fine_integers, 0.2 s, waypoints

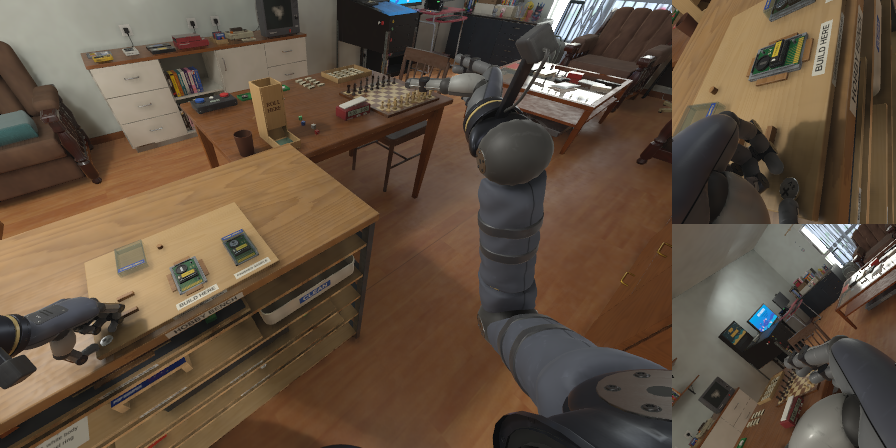R 553 -337 389, 95 32 -1, 32 -94 10, 96, tips 15 -12 123, 21 106 124, 4 106 125, -13 107 122, -28 104 102. L 465 319 14, 0 0 -100, -82 57 0, 12, tips 17 -28 106, 17 -66 108, 7 -44 74, -9 -40 66, -22 -39 60. Base. Camera 128 -25 529, 68 -22 -70, -30 -95 0
55270,-33727,38934,-20838,-4530,-20887,9600,1494,-1202,12307,2112,10565,12424,394,10633,12532,-1255,10668,12163,-2812,10437,10222,46511,31904,1405,-14475,27856,-9,1235,1745,-2763,10645,1746,-6635,10775,664,-4363,7405,-948,-3965,6585,-2160,-3947,5963,0,0,0

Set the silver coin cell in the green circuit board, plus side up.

55264,-33743,38926,-20836,-4530,-20891,9600,1492,-1200,12307,2112,10562,12425,393,10631,12533,-1256,10666,12164,-2812,10435,10223,46523,31910,791,-14391,27893,-14,1226,1675,-2732,10668,1730,-6597,10794,664,-4370,7344,-947,-3966,6592,-2150,-3947,5974,0,0,0
